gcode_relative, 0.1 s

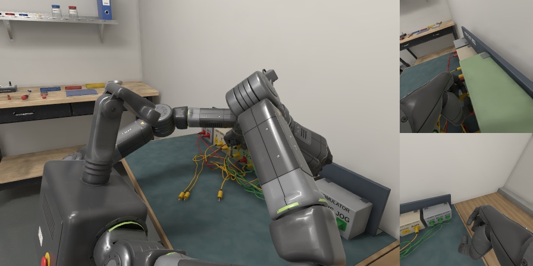R 441 -314 272, 39 27 -88, 57 -83 0, 13, tips 17 27 106, 18 67 108, 6 44 75, -10 40 67, -21 39 60. L 722 115 84, 36 -5 -93, -13 -99 0, 1, tips 19 -38 106, 18 -62 108, 6 -45 63, -10 -43 56, -22 -42 51. Base. Camera -39 -573 531, 57 74 -35, 80 -61 2

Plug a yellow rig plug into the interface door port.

T1 G91 G1 X0.0 Y0.0 Z0.0 A0.0 B0.0 C0.0 S13.6
T2 G91 G1 X2.1 Y-0.5 Z-0.1 A0.0 B0.1 C0.2 S0.0
